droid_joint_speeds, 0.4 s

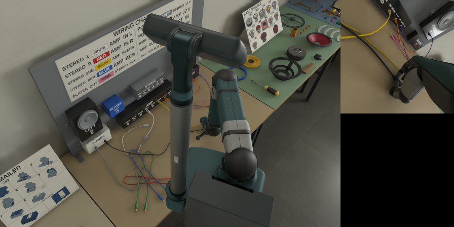R joints -25 74 108 -47 -15, 514 218 -2, 21 -8 -97, 79 60 12, 2, tips 17 33 106, 18 57 108, 7 43 74. Torso joints 803. Base. Camera -473 30 1326, 59 24 -77, 38 -93 0

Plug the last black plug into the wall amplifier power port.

[-0.01, 0.00, 0.00, 0.00, -0.30, 1.00, -0.003, 0.005, -0.001, -0.001, -0.006, 0.000, 0.001, 0.000, -0.007, 0.000, 0.000, 0.000, 0.000]
